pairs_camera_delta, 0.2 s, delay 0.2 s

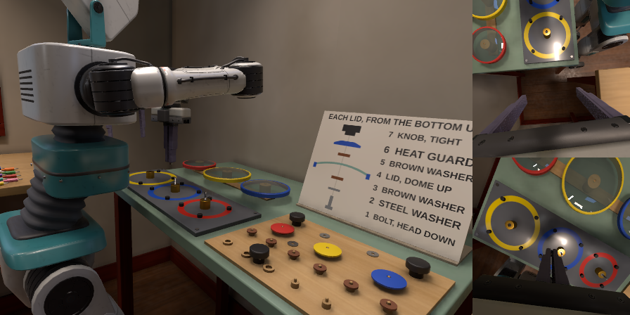R -217 2 985, -4 98 18, 87 13 -48, 5. L -460 -93 1259, 7 100 7, -73 10 -68, 128. Base. Camera 308, 4 -98 -19

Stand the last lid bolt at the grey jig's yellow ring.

R: position x=-62 y=-18 z=+76 rotation rx=-0.2 ry=+13.3 rz=+2.5 grip=+1 | L: rotation rx=-0.1 ry=+0.0 rz=-0.1 | base forward=+0 left=+0 turn_left=+0.0
